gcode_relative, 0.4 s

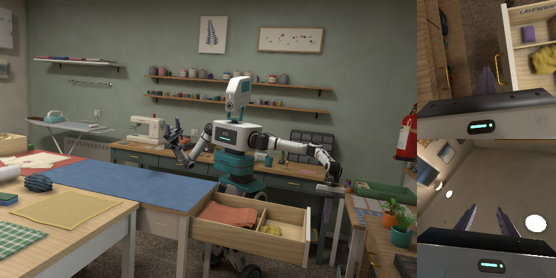R 504 -107 500, 49 57 66, -85 12 52, 60. L 202 782 140, 30 17 -94, 48 -87 0, 0. Base. Camera 1539 1365 724, -66 -73 -17, -75 66 8

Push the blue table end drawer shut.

T2 G91 G1 X-0.3 Y-0.2 Z-30.1 A0.0 B0.0 C0.0 S0.5
